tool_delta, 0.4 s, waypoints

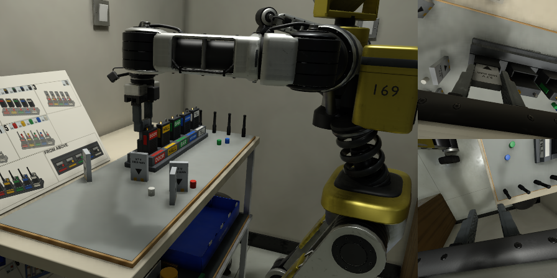R 189 140 1241, 0 100 0, -91 0 41, 36. L -177 250 966, 0 100 0, 36 0 93, 44. Base. Camera 1180, 1 28 96, 100 -4 0

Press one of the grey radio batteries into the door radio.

R500501500 L499499516500500500490 B500500500
